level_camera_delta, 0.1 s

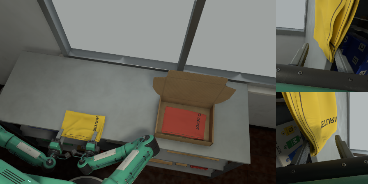R -261 1428 414, 12 42 90, 6 -91 42, 59. L -470 1429 435, 15 28 95, -5 96 -28, 59. Base. Camera 1457, 0 89 45, 100 0 0

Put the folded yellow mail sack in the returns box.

R500498501506500499500 L500498499511500498500 B500500500
